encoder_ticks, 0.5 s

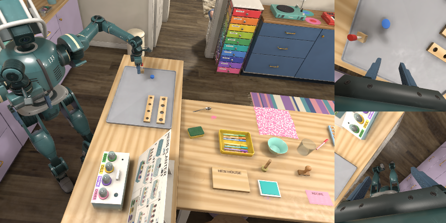R joints 140 39 -109 103 -50 96 -121, 383 -165 378, 0 0 -100, 0 -100 0, 110. L joints 86 122 -92 115 -92 82 46, 202 568 122, 3 3 -100, 80 -60 1, 50. Torso joints 415. Base. Camera 1154 -319 1084, -41 55 -72, 75 66 7
3645,2495,803,3214,1477,3145,669,110,3024,3438,1005,3353,1004,2984,2570,50,415,0,0,2048

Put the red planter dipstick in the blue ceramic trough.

3644,2496,802,3216,1476,3143,670,110,3044,3475,975,3146,1032,2993,2458,50,416,0,0,2048
